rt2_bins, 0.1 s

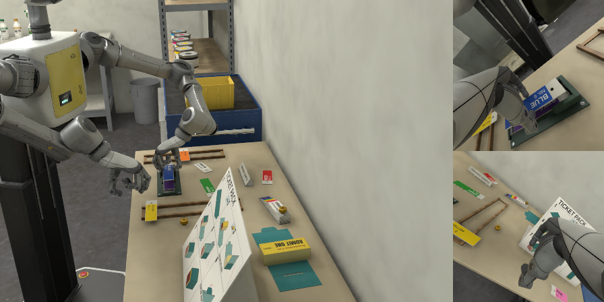R 474 -329 192, 3 -1 -100, 94 35 2, 28, tips 15 20 122, 17 82 123, 7 47 80, -11 43 71. L 426 106 53, 1 -7 -100, 93 37 -2, 19, tips 16 -26 122, 17 -74 124, 7 -48 68, -11 -47 60. Base. Camera 1031 -1451 856, -21 89 -40, 98 22 -2

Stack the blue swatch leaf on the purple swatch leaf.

0 128 128 128 128 128 128 186 128 128 128 128 128 128 128 128 128 128 128 128 127 129 129 127 127 128 245 128 128 128 128 128 128 128 128 128 128 128 128 128 128 128
